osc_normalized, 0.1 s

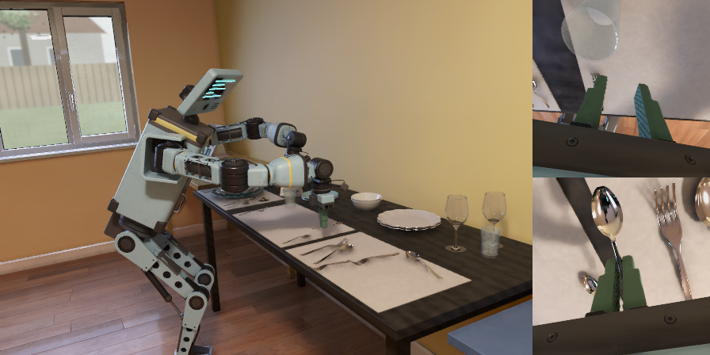R 634 -376 70, 2 1 -100, 26 -97 0, 5. L 523 60 132, -30 -6 -95, 20 -98 0, 32. Base. Camera 437 -1852 566, 0 98 -21, 100 -1 -7

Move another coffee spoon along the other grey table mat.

[0.020, 0.028, 0.015, 0.000, 0.001, 0.059, 1.00, -0.011, -0.053, -0.001, 0.012, -0.033, 0.088, 0.43, 0.000, 0.000, 0.000]
